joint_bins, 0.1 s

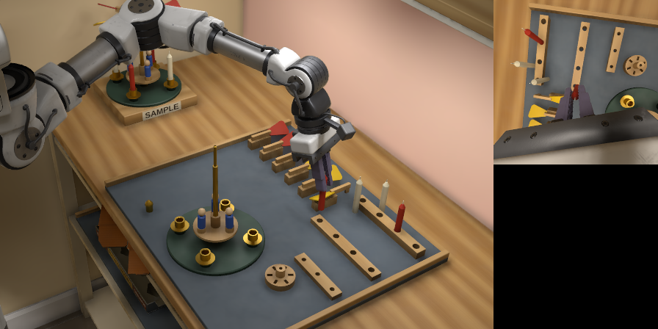R joints -26 104 93 94 -104 -70 1, 767 -250 135, 10 -25 -96, -92 -38 0, 12. Torso joints 661. Base. Camera 69 -1061 973, 43 67 -60, 85 -52 2

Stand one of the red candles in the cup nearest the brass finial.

114 127 124 141 125 127 144 0 128 128 128 128
